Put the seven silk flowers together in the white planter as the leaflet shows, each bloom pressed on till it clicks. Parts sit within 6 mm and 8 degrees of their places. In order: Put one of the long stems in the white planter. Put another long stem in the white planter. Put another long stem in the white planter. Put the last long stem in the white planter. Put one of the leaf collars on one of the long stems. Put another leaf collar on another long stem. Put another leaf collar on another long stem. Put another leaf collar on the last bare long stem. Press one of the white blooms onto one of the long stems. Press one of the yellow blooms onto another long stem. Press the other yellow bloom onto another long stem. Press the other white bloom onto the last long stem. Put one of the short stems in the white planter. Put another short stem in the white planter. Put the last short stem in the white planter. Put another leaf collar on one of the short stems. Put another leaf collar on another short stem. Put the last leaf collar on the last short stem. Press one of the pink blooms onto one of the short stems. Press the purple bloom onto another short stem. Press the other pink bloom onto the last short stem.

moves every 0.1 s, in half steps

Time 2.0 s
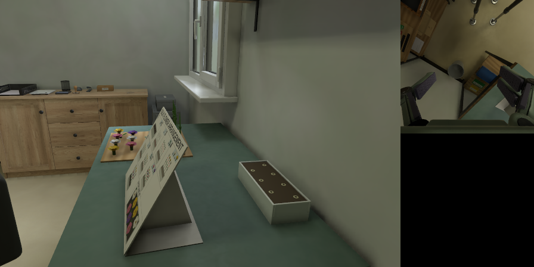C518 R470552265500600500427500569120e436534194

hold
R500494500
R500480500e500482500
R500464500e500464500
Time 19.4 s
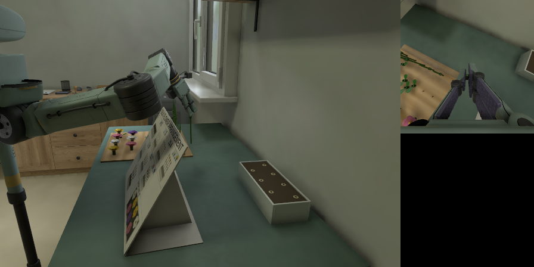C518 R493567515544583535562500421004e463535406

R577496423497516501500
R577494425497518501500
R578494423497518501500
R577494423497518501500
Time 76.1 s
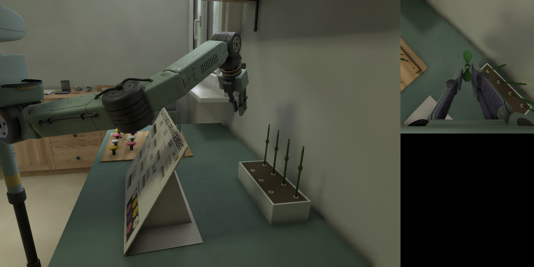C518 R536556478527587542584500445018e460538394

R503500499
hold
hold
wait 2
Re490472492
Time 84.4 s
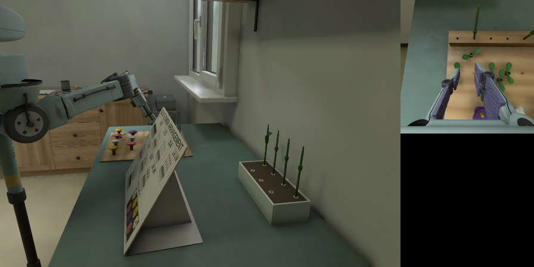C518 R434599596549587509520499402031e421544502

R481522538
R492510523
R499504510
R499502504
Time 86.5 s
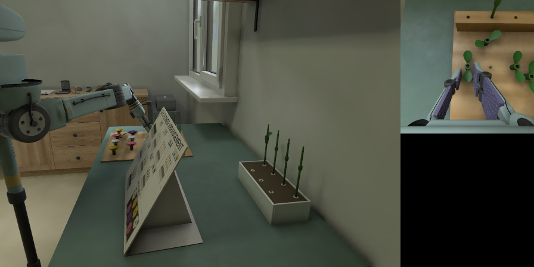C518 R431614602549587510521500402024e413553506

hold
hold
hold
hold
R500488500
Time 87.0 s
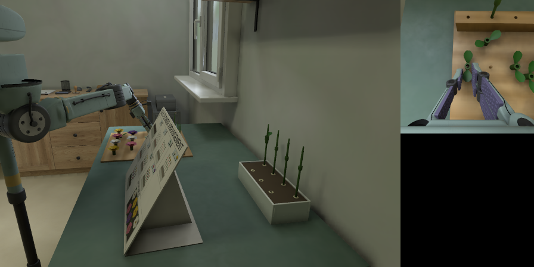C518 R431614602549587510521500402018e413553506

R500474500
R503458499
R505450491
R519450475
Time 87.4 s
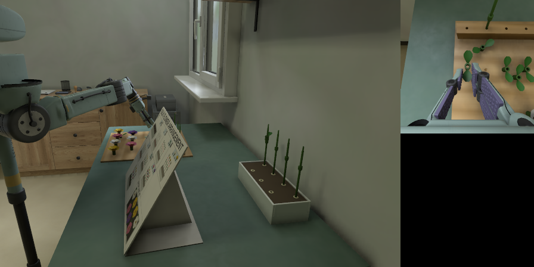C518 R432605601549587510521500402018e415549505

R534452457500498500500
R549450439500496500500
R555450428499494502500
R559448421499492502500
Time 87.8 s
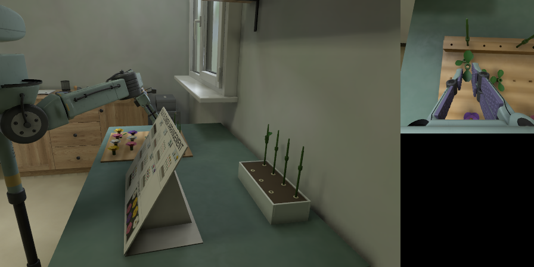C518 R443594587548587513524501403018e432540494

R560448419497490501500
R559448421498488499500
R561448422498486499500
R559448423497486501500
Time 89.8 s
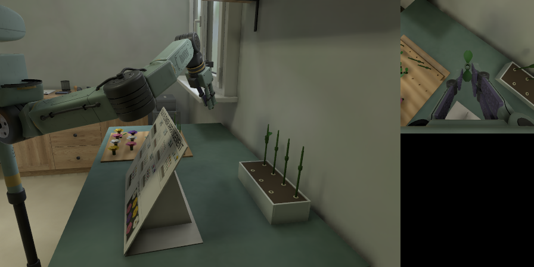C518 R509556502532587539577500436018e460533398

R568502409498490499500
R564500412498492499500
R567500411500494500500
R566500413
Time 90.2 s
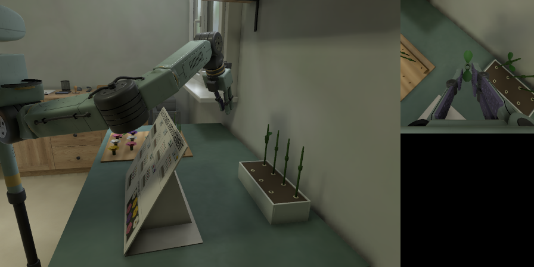C518 R526556480529587541581500441018e458537389

R566502413
R559500421498500499500
R551500433
R535500453
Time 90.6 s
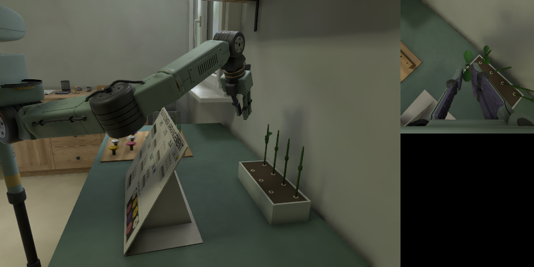C518 R538556464529587540581500442018e457538386

R520500473
R508500488
R504500495
hold
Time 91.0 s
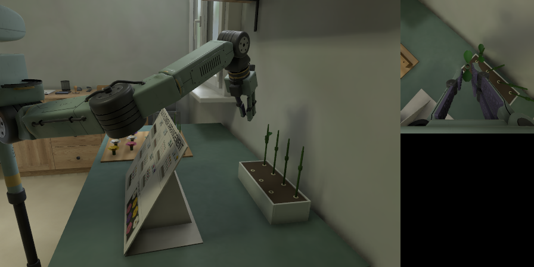C518 R540556461529587540581500442018e457539385

hold
hold
hold
Re491474495
Re484452492
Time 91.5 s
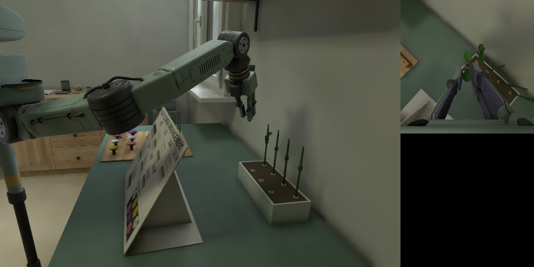C518 R540556461529587540581500442018e456537385

Re481446493
R500498500e482448498
Re485462499
hold
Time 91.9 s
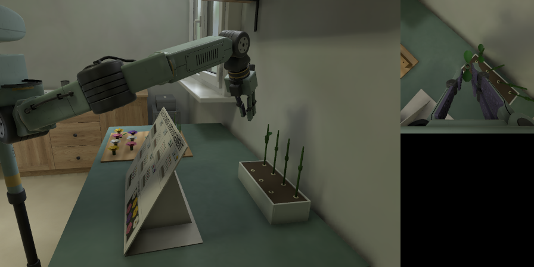C518 R540556461529587540581500441018e452526384

hold
hold
R510502495
R522502486
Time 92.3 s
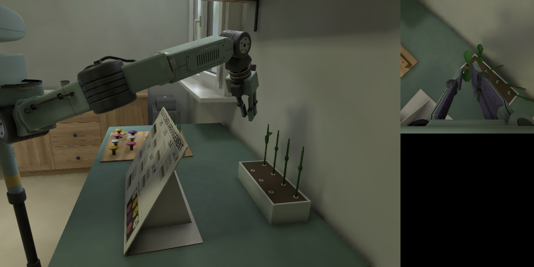C518 R541556461529587540581500442018e452526385

R543504475502500501500
R559506463
R569510458
R569508458
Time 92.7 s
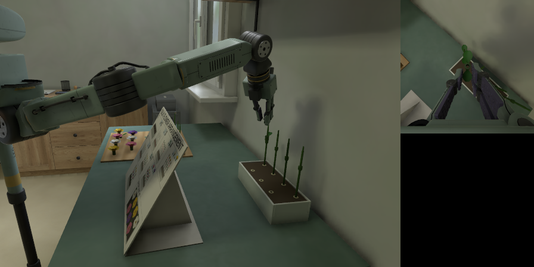C518 R553557454528587541581501442018e457529391

R556508467
R538508477
R521510488
R510514495
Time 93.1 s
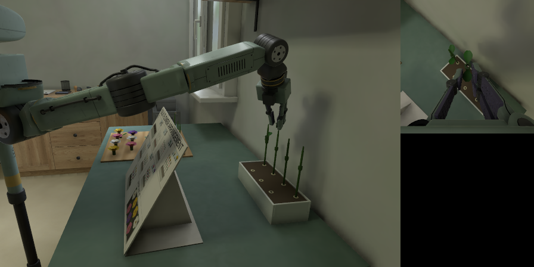C518 R562560449529587541581501442018e460531400

R503516497
R501516498
R500520500
R499524497
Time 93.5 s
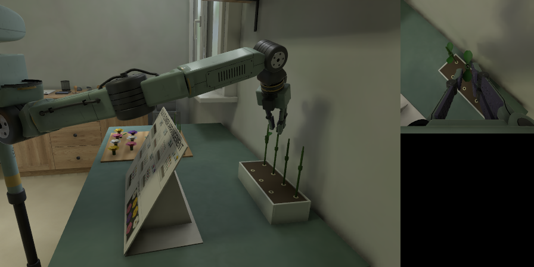C518 R562563448529587541581500442018e460533398

R498532495
R497536497
R499538497
R498538499
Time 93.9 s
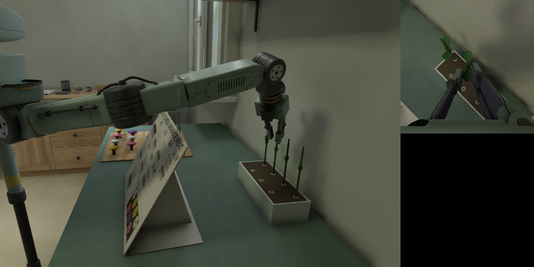C518 R561572448529587541581500441018e460537394

R498532499
R498526499
R500514500
hold
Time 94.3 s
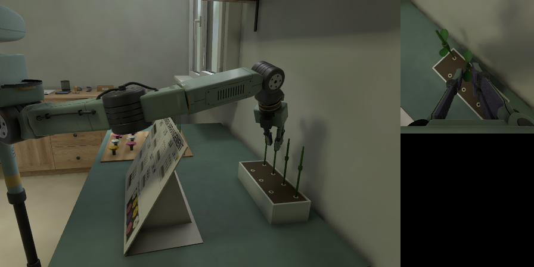C518 R561576448529587541581500441018e460540392

R500500500
hold
R500500500500500500513
hold
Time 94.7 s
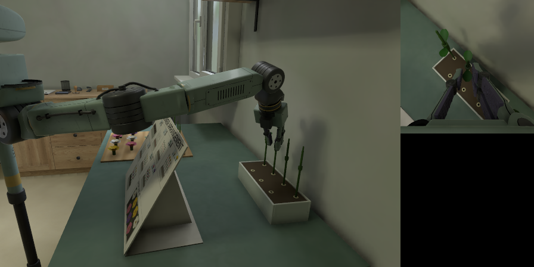C518 R561576448529587541581500441022e460540392

hold
hold
R500498500
R496492494
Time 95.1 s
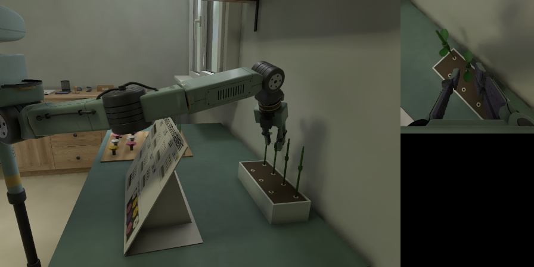C518 R561576447529587541581500441031e460540392

R491482489
R486472480
R482464479
R474460491
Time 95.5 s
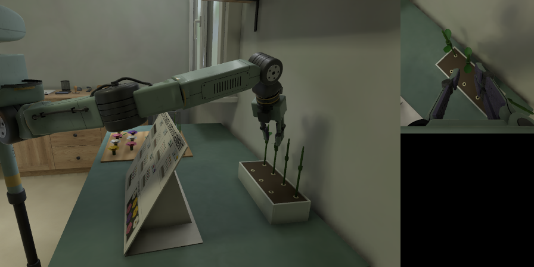C518 R558570444529586541581500441031e458537388

R466456507500500500493
R453460532500502500500
R443468554500504500500
R433482570503506499500
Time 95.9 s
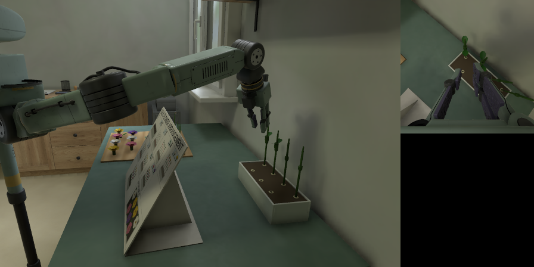C518 R547562452531586540580500439024e453531383

R429494577505508498500
R428500574505510498500
R428500574503512497500
R424500579505514498500e487474495
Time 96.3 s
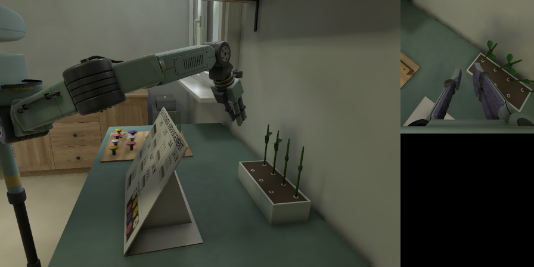C518 R530561469537584539574499433024e448525378

R428500574505516498500e497490501
R427500576505516498500e509506510
R427500576506516496500e511502517
R426500578506518496500e517504525
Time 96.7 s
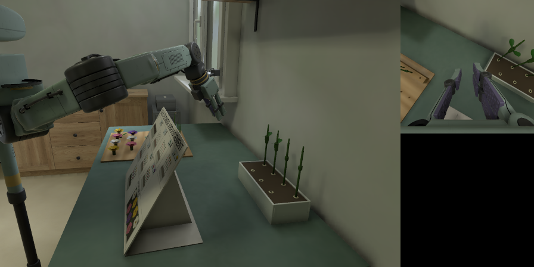C518 R514561485545581538565500424024e449524380

R424498577506520496500e521498537
R427502576504520495500e528504548
R427502576505520493500e528500559
R429508575505520493500e533510569
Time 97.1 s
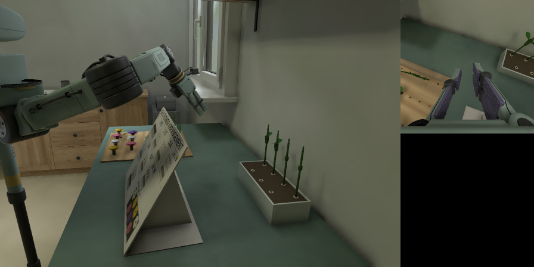C518 R498562501554578533553500415024e454524390

R429512575505520493500e530502578
R427520576505520493500e532508591
R428526574503520492500e530514602
R431532571502518494500e520506607
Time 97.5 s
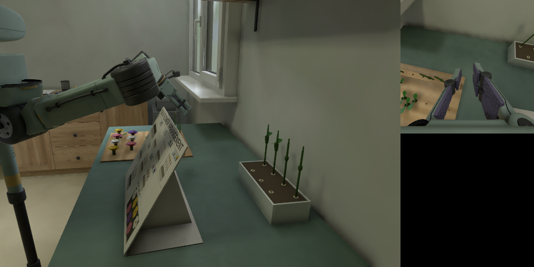C518 R482566517562574527539500408024e461526409

R431540571502518494500
R431542569503518492500
R431546569503516492500
R435546566502514494500
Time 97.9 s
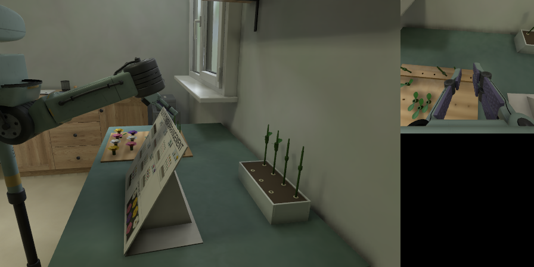C518 R469574530568570520529500404024e461526434

R434548568501514496500
R434546568501512496500e471508613
R435546566501510496500e465510606
R432546567501508496500
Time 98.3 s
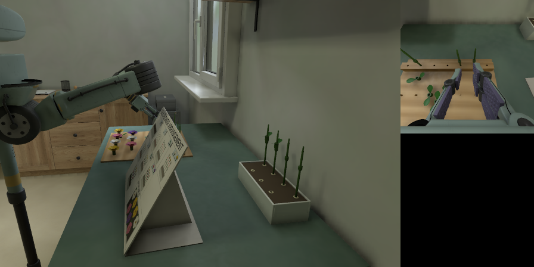C518 R455585545572568514519500402024e455529459

R432548567
R435546566500502500500
R434548568e447524585
R440544562e445508572
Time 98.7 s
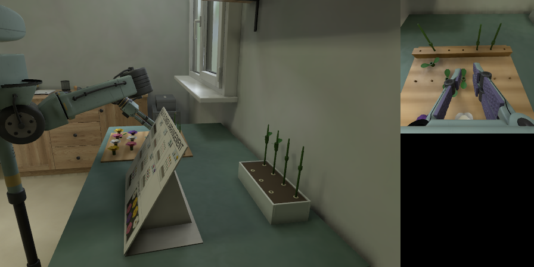C518 R440595559573567511516499401024e445536479

R451534549e453508556
R465522534502500501500
R478514520
R490508509
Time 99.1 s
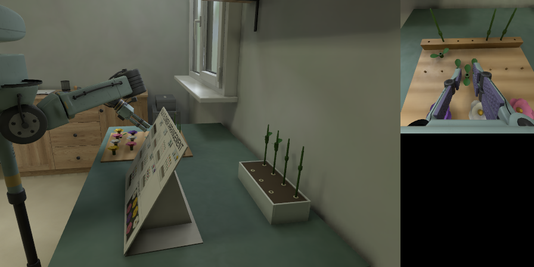C518 R431601568573567512516500401024e437538488

R496502505
R499500502
hold
hold
R500512500500496500500
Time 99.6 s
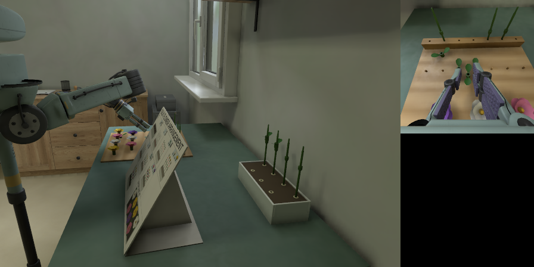C518 R431601568573567512516500401024e437538489

R498524499500492500500
R501532498500492500500
R501534498
R500534500500498500500
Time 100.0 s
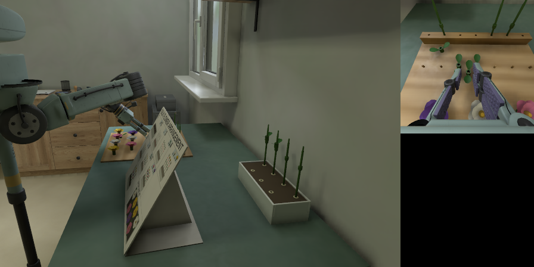C518 R431607568572567515521500402024e438541488

R500530500
R500526500
R500522500
R500514500
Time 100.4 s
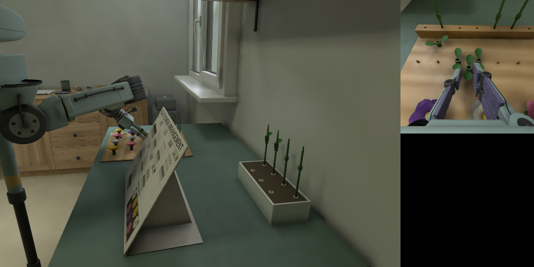C518 R431613568573567515521500402024e438544489

hold
hold
R500498500500500500492
hold
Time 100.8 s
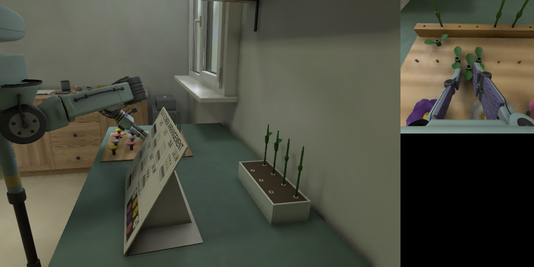C518 R431614568573567516521500402024e438544489

R500500500
hold
hold
hold
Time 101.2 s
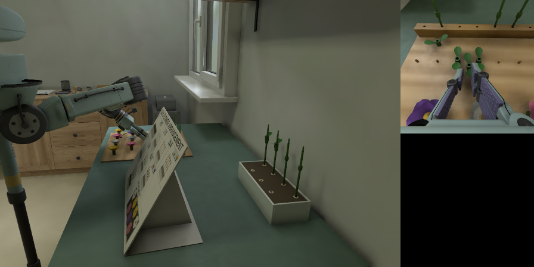C518 R431614568573567516521500402016e438544489

hold
R490492499
R482482496500498500500
R475474491500492500500
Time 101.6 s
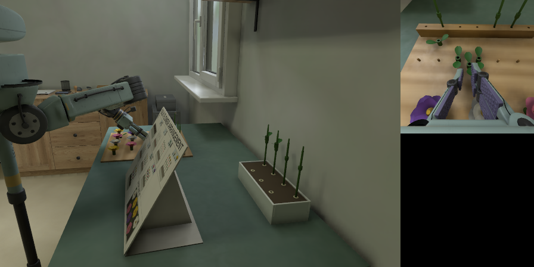C518 R429612567572567516522500402016e438543489

R482474485499486502500
R503482473499476504500
R528492461498466506500
R552498448498454506500
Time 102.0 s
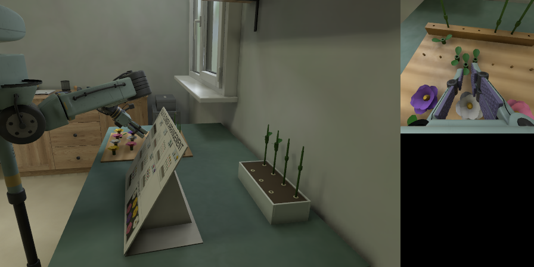C518 R429608562567569528539500408016e445538480

R564502438495444507500
R568502433493440508500
R563500433493442508540e552466332
R551500446495452507540e529472362
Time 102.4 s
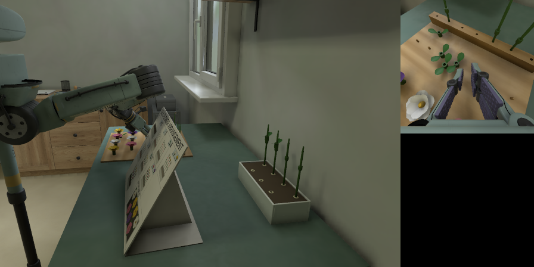C518 R442608550550573547570500428016e460531447

R537500466497464503540e514484403
R523496495497470503540e510506442
R506490525497472503540e508520477
R496482554495462502536e502510507
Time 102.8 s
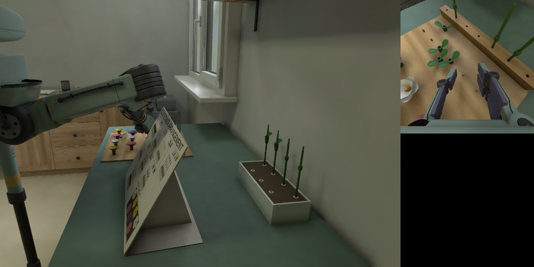C518 R448607547532575558588500452049e463531433

R487476574492452504500e494488530
R484470583490446503500
R484466588491442501500
R485466586494444500500
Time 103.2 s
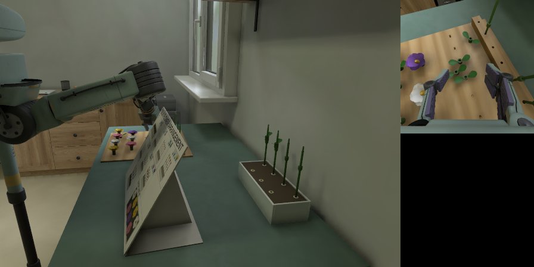C518 R445602561510579560599500483076e461529442

R484470577496448501500
R487480555496462501500
R493488533498476499500
R495494515500488500500
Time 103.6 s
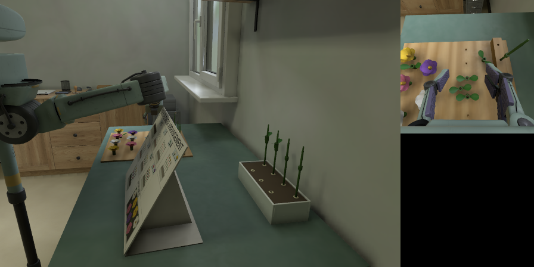C518 R442596576490582557599500516076e460537452

R498498506500496500500
hold
hold
hold
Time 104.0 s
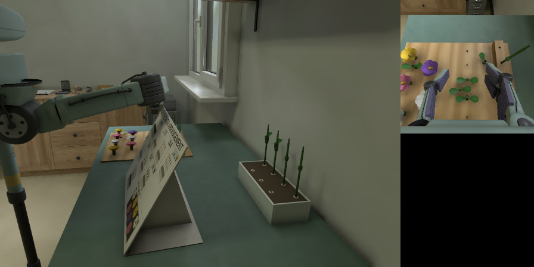C518 R442596577488582556598500520076e460537453

Re496484501
Re487458506
Re478436507
Re473432510
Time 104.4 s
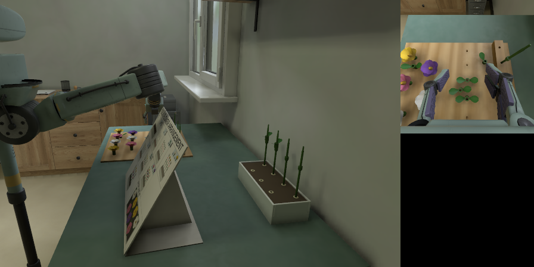C518 R442596577488582556598500520076e458529454

Re470436513
Re469440515
Re467444516
Re467452516
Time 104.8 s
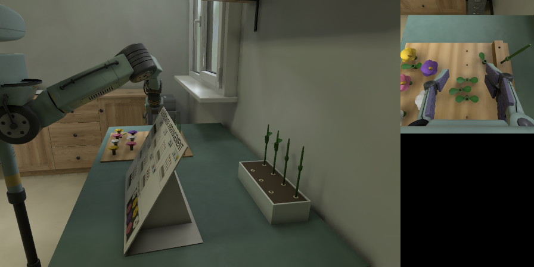C518 R442596577488582556598500520076e451516457

Re475468512
hold
hold
R500508500
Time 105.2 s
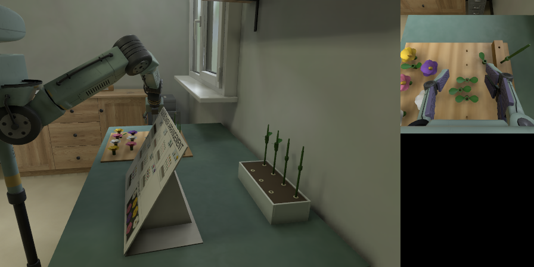C518 R442596577489582556598500520076e448512458

R500520500e508512503
R498534499e514524503
R499544497e518534502
R499546497e518538502
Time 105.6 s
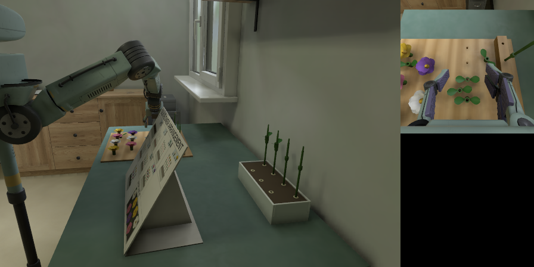C518 R442603577488582556598500520076e450517459

R500540500e516536501
R500534500e515534499
R503530499e515534499
R502526501e511526498
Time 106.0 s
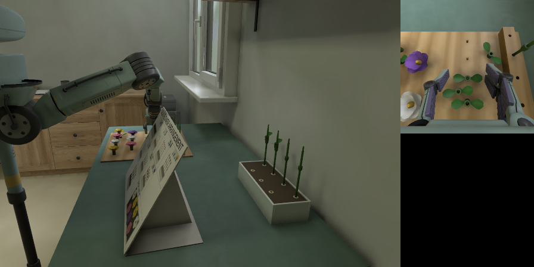C518 R442611577488582556598500520076e454525459

R500520500e508522501
R500512500e504512499
Re502504501
R500500500
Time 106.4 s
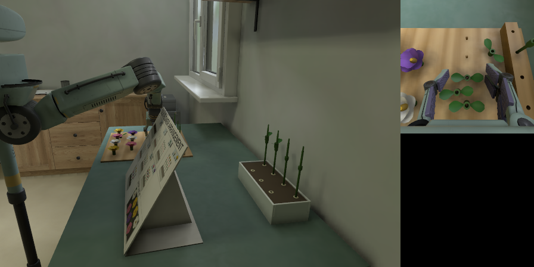C518 R442613577488582556598500520076e455528459

hold
hold
R500500500501500498486
hold
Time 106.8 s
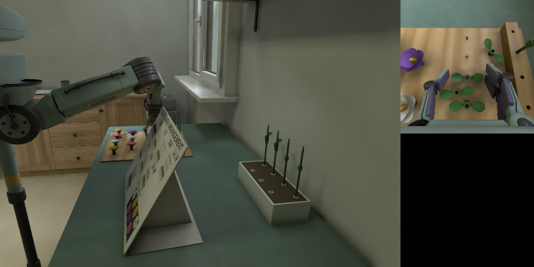C518 R442614577489582556598500520076e455527459

hold
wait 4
R500500500
hold
hold
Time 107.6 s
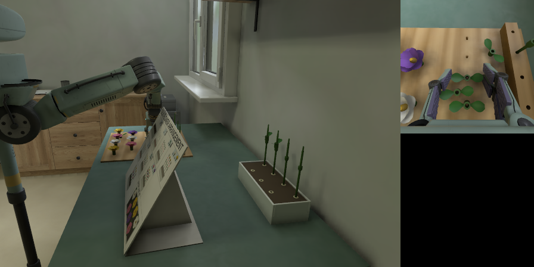C518 R442614577489582557598499520065e455527459

R500488500
R500474500
R500462500499502502500e505498487
R501452498499504502500e507498481
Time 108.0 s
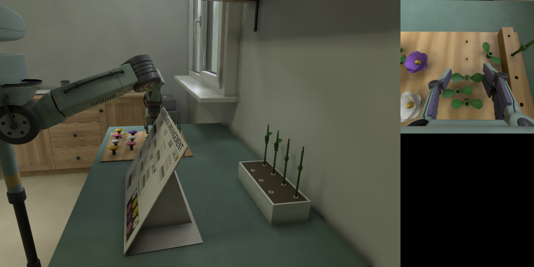C518 R442609577489582557598500519065e455526458

R513442486500514500500e506484470
R524432472500524500500e506476458
R535428459500532500500e508476448
R545424450500536500500e509480437
